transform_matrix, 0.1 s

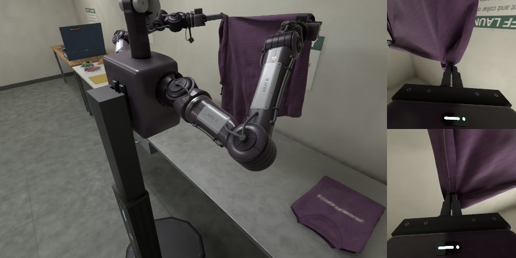R 516 -362 1579, 96 26 9, -26 97 1, 4. L 515 63 1579, 82 -57 8, 57 82 1, 4. Base. Camera -318 -756 1693, 52 66 -54, 77 -64 -4
right matrix: 0.084 -0.262 0.961 0.516 0.030 0.965 0.260 -0.362 -0.996 0.007 0.089 1.579; gripper: 0.004
left matrix: 0.068 0.573 0.817 0.515 -0.036 0.819 -0.572 0.063 -0.997 0.009 0.076 1.579; gripper: 0.004
base: 0.000 0.000 0.000

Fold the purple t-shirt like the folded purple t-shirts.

right matrix: 0.090 -0.260 0.961 0.516 0.034 0.966 0.258 -0.361 -0.995 0.010 0.095 1.579; gripper: 0.000
left matrix: 0.070 0.571 0.818 0.515 -0.039 0.821 -0.569 0.064 -0.997 0.008 0.079 1.580; gripper: 0.000
